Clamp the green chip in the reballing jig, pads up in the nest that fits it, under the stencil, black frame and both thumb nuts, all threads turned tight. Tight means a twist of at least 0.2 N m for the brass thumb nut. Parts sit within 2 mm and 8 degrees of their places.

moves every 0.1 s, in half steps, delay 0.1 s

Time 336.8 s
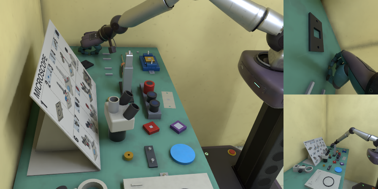C536 R451658543487588546402495483002t517534606i519557608m506545563r490543556l478542551e550560501

hold
hold
R504506495498500499500
hold
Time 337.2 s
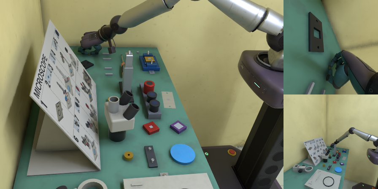C536 R451658543488588547401495484002t517534606i519557608m506545563r490543556l478542551e550560500

hold
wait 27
R503506497500502500500
hold
Rt502506498
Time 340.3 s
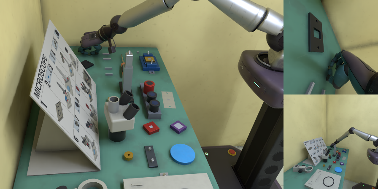C536 R451658543488588546401495484002t517534606i519557608m506545563r490543556l478542551e550560500

hold
hold
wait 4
Rt502504498i500497498
Rt501501499i500499499
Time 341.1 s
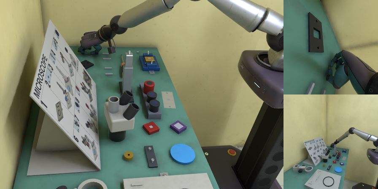C536 R451658543488588546401495484002t517534606i519557608m506545563r490543556l478542551e550560499

R503504497t500499500i500501500
Rt500496500i500503500
Rt500494500i500505500
Rt500492502i499509501m500499505r500500503l500498504
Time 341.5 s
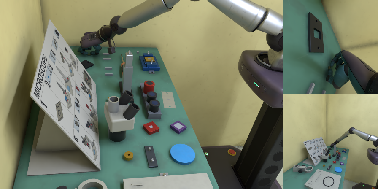C536 R451659542488588546401495484006t517531605i519559607m506545563r490543556l478542551e550560499

Rt501493502i499509501m500500506r500499504l500499503
R506502499i498507501m500500506r500498507l501498506
Rt501496501i499502500m500500506r500499504l501499503
Rt501499500i500498499m500499505r500499506l501499505
